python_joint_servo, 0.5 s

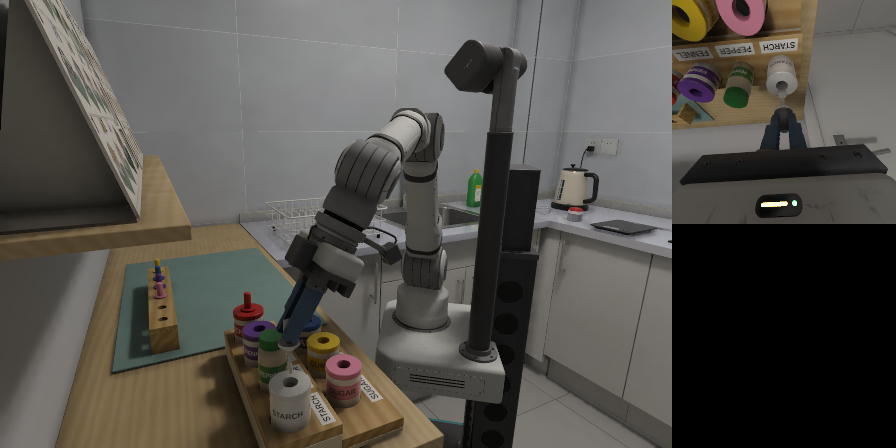R joints -81 23 79 -23 58 51, 237 623 184, 39 31 -87, -62 78 0, 11. Torso joints 340. Base. Camera 84 1053 435, 20 -95 -24, -98 -21 0
arm.servo_j([-1.408, 0.400, 1.371, -0.405, 1.006, 0.896])
arm.gripper.move(0.011)
torso.move(0.340)
base.move(0.000, 0.000, 0.000)

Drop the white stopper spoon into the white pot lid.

arm.servo_j([-1.406, 0.405, 1.409, -0.415, 0.967, 0.915])
arm.gripper.move(0.000)
